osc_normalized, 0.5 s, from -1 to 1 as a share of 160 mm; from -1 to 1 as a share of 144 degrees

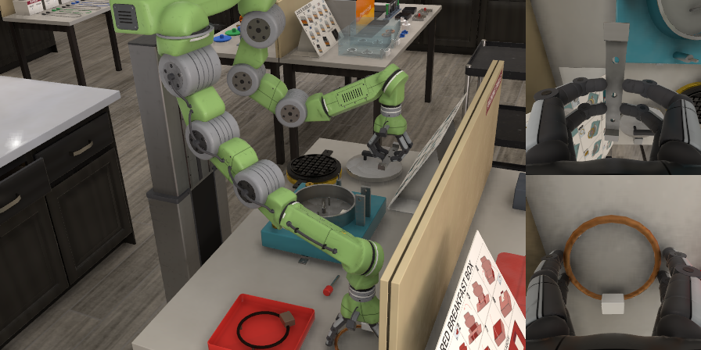R 557 -325 17, 0 -1 -100, -100 -5 0, 126, tips 19 -73 147, 18 74 147, -18 74 147, -18 -74 147. L 444 274 200, 0 0 -100, -100 0 0, 16, tips 18 17 130, 18 -15 130, -18 -16 130, -18 17 130. Base. Camera 910 -1393 1092, -42 77 -48, 89 44 -7

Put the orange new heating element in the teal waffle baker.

[0.001, 0.002, -0.005, 0.000, 0.000, -0.003, -0.91, 0.000, 0.023, -0.001, 0.000, -0.032, 0.000, 0.000, -0.041, 0.002, 0.000, 0.029, 0.001, 0.000, 0.000, 0.000, 0.000, 0.000, 0.000, 0.97, 0.000, 0.000, 0.000, 0.000, 0.000, 0.000, 0.000, 0.000, 0.000, 0.000, 0.000, 0.000, 0.000, 0.000, 0.000]
